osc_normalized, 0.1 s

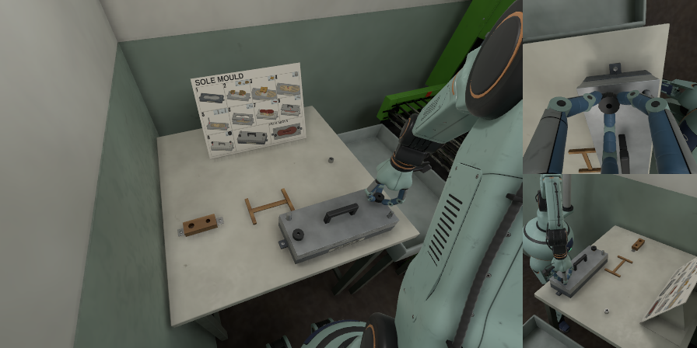R 317 -287 935, 1 0 -100, -80 60 -1, 25, tips 0 -21 146, 17 10 145, -18 10 146. Base. Head -19 50. Camera 45 185 1526, 61 -21 -76, -32 -95 0

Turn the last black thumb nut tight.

[0.000, 0.000, 0.000, 0.000, 0.000, 0.032, 0.58, 0.000, -0.015, 0.003, 0.015, 0.006, 0.002, -0.015, 0.006, 0.002, 0.000, 0.000, 0.000, 0.000, 0.000]
